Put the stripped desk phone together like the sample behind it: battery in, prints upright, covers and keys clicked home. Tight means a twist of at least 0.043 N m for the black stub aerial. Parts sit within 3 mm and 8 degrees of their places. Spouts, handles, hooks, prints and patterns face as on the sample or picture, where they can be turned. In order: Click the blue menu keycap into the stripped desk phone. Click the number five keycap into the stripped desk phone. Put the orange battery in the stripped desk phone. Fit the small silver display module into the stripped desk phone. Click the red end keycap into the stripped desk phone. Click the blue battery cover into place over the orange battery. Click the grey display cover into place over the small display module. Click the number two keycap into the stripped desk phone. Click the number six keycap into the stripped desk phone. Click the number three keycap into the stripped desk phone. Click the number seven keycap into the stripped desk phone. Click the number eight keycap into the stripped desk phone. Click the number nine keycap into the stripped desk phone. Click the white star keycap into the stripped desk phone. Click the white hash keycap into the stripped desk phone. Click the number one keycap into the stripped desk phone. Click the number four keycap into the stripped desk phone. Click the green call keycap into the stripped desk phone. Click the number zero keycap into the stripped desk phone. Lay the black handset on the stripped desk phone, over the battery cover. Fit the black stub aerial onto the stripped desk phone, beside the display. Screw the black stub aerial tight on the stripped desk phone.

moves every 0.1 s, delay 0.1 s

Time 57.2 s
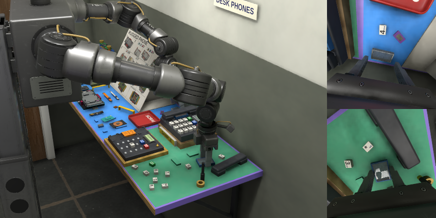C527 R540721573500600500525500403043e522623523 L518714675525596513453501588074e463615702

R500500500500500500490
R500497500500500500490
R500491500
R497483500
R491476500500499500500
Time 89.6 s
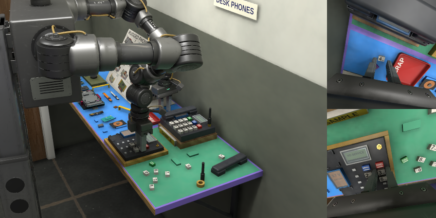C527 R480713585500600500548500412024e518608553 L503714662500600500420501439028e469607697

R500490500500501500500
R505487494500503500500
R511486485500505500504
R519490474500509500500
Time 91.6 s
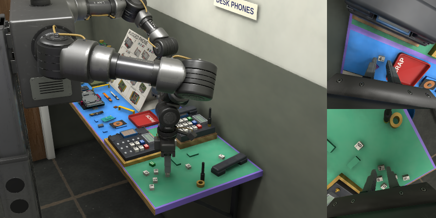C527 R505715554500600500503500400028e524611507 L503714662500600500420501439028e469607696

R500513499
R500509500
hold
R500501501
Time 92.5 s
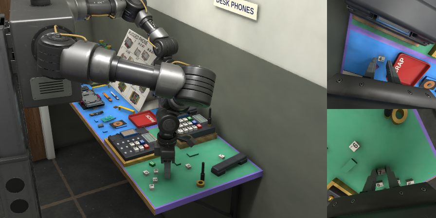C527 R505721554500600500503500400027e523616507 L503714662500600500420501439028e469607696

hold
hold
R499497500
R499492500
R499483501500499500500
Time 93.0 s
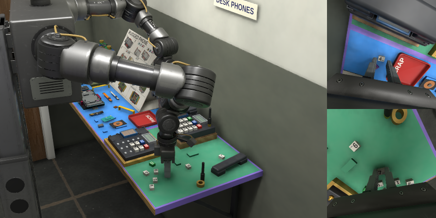C527 R505720554500600500503500400019e523615507 L503714662500600500420501439028e469607696

R497475503500497500500
R489473510500494500500e504479515
R477477522500492500500
R469484531500490500500
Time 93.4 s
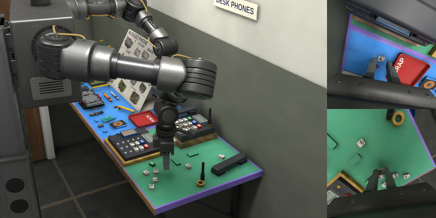C527 R503712556500600500507500400019e525609509 L503714662500600501420501439028e469607696

R465490537500489500500
R464494538499489500500
R463497537499490500500
R463498536500490500500
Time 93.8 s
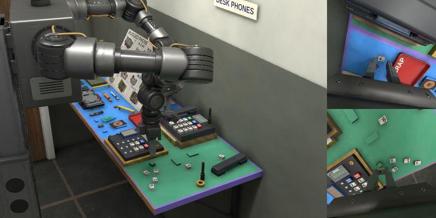C527 R490707569500600500521500402019e524608529 L503714662500600500420501439028e469607697

R463499537501490500500e485504556
R464500537500490500500e482504555
R464502536500490500500e479506552
R467503533500490500500e479507545
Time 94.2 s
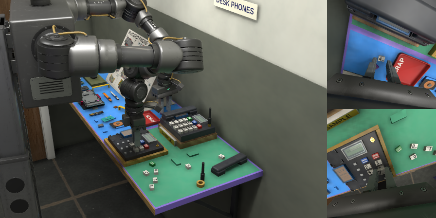C527 R475706584501600500535500406019e518610553 L503714662500600500420501439028e469607696

R473504527500491500500e481505536
R482505518500493500500
R491506508
R497506503501498500500
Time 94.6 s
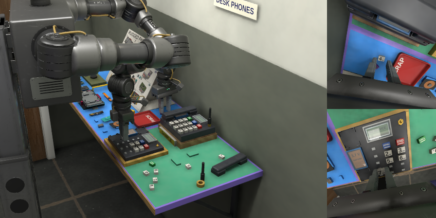C527 R463708595501600499546499411019e510612568 L503714663500600500420501439028e469607697

hold
hold
hold
hold
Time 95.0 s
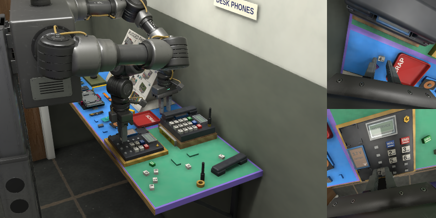C527 R462710596500600500548500412019e509614569 L503714662500600500420501439028e469607696

R500503499
R500506499
R500508499
R500507500
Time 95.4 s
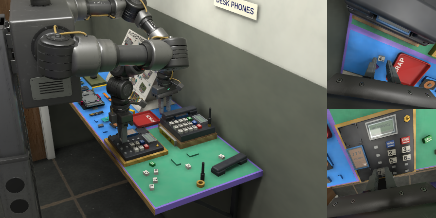C527 R462711596501600500548500412019e509615568 L503714662500600500420501439028e469607697

R500507500
R500507500
R500507500
R500509500
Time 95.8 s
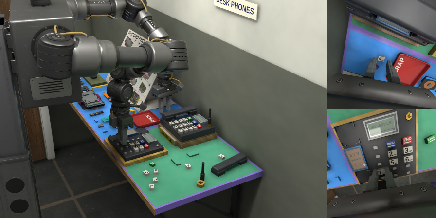C527 R462713596501600500548500412019e509617568 L503714662500600500420501439028e469607697

R500510500
R500509500
R500506500
R500502500
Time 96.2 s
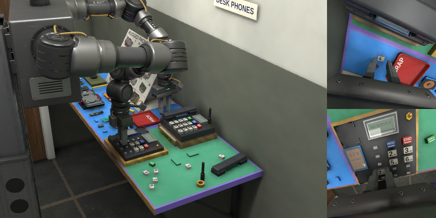C527 R462713596501600500548500412019e509617568 L503714662501600501420501439028e469607696

hold
hold
hold
hold
hold
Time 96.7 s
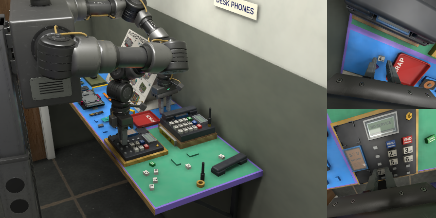C527 R462713596501600500548500412019e509617568 L503714662500600500420501439028e469607697

R500500500
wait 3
R500500500500500500510
R500500500500500500505
hold
hold
R500498500
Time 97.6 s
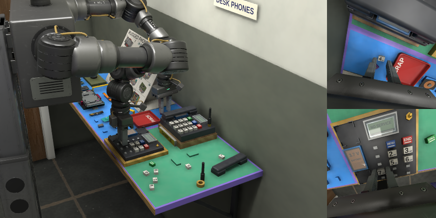C527 R462713596501600500548500412024e509617568 L503714662500600500420501439028e469607697

R500493500
R502488497500501500500
R508486490500503501500
R516487480500506501504
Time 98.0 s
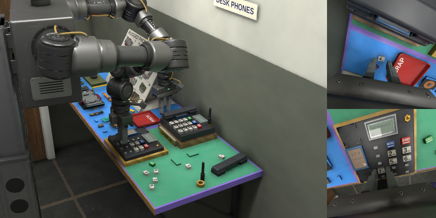C527 R463711595501600500547500412024e510615568 L503714662500600500420501439028e469607697

R525491470500508500500
R530496463500510500500
R532499461499511500500
R532500460499511500500
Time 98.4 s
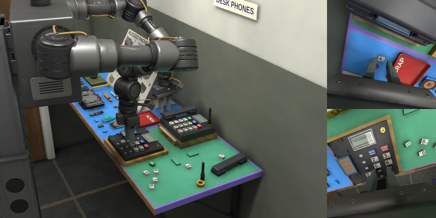C527 R472707585500600501538500407028e517611554 L503714662500600500420501439028e469607697

R532501461500511500500e515494444
R532503461500511500500e513494441
R532505461500511500500e507496443
R529508464500511500500
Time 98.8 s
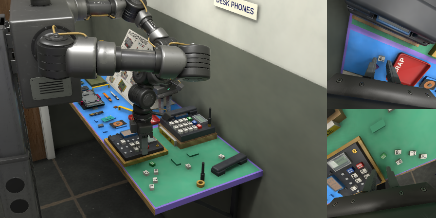C527 R485707569500600500523500403028e524609532 L503714662500600500420501439028e469607697

R521513474500510500500
R513516484500508500500
R506513493
R502508498500502499500
